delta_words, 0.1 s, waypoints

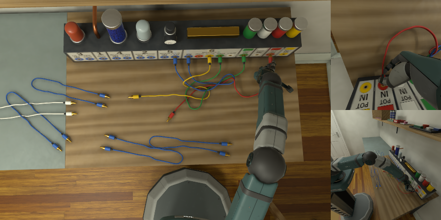R 446 1229 353, 55 42 72, -45 88 -17, 5, tips 16 33 124, 17 62 125, 6 45 62. Base. Camera 1276, 1 99 13, 100 -1 0

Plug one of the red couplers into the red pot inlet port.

R left 1 down 1 near 7 tipaway 1 cw 1 close 1t500501500i500498500m500500500 B500500500
